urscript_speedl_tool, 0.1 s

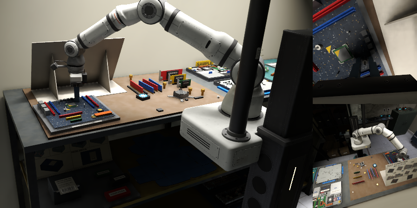R -315 535 1273, 0 100 0, -23 0 97, 19. Base. Camera 1430, 2 39 92, 100 -6 0

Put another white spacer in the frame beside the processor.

speedl(in_tool([0.004, 0.008, -0.051, 0.00, 0.00, 0.00]), a=5)
rq_move(196)
set_base([0.000, 0.000, 0.00])
